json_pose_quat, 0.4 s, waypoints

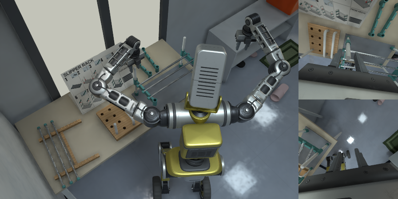R 501 -329 329, 0 0 -100, -5 -100 0, 40. L 418 298 284, 1 0 -100, 57 -82 0, 38. Base. Camera -605 269 1573, 53 -3 -85, -5 -100 0
{"right": {"position": [0.501, -0.329, 0.329], "rotation": [0.000, -1.000, 0.026, 0.002], "gripper": 0.040}, "left": {"position": [0.418, 0.298, 0.284], "rotation": [0.001, -0.954, -0.299, -0.003], "gripper": 0.038}, "base": [0.000, 0.000, 0.000]}

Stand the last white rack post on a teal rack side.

{"right": {"position": [0.500, -0.330, 0.328], "rotation": [0.000, -1.000, 0.023, 0.002]}, "left": {"position": [0.411, 0.287, 0.322], "rotation": [0.000, -0.969, -0.249, -0.004]}}
